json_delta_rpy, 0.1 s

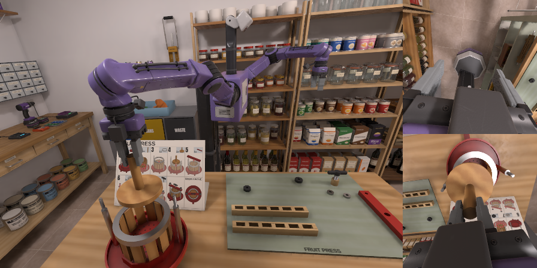R -49 -818 370, 1 0 -100, -95 -30 -1, 25. L 543 215 369, 0 0 -100, 22 -98 0, 94. Base. Camera 291 -1161 625, -34 85 -40, 94 34 -7

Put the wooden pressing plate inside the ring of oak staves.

{"right": {"position": {"x": -3.1, "y": -0.7, "z": -19.1}, "rotation": {"roll": 0.0, "pitch": 0.0, "yaw": 0.2}, "grip": 0.16}}
